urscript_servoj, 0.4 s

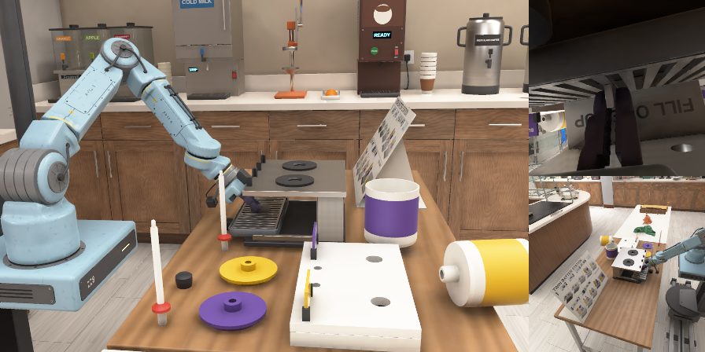R joints -85 55 -54 126 -18 -18 85, 482 284 56, 69 0 -72, 1 100 0, 5. Torso joints 476. Base. Camera 693 -954 477, -14 95 -26, 99 14 -3
servoj([-1.4786, 0.9554, -0.9444, 2.2020, -0.3131, -0.3170, 1.4883])
rq_move(236)
set_torso([0.476])
set_base([0.000, 0.000, 0.0000])

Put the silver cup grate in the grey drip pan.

servoj([-1.4777, 0.9573, -0.9442, 2.2001, -0.3173, -0.3094, 1.4840])
rq_move(166)
set_base([0.000, 0.000, -0.0001])
